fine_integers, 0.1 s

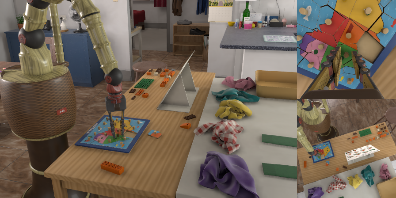R 549 68 40, 0 0 -100, 62 78 0, 25. Base. Camera 1470 -808 725, -59 71 -38, 78 63 -3
54913,6814,4007,-10312,-29672,20,2522,0,0,0

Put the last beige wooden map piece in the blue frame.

55279,7277,6979,-11549,-29200,45,2522,12,-19,-1
